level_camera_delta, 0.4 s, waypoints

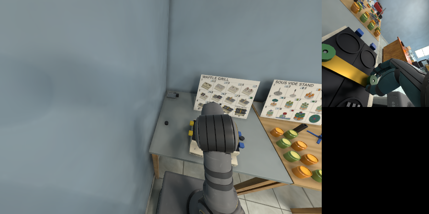R 329 587 308, -11 99 -11, 81 2 -59, 24, tips 13 20 105, 20 57 106, 5 56 106. Base. Camera 694, 0 71 70, 100 0 0

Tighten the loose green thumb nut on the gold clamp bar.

R501500500500518500482t502525491i498485495m500488494 B500500500
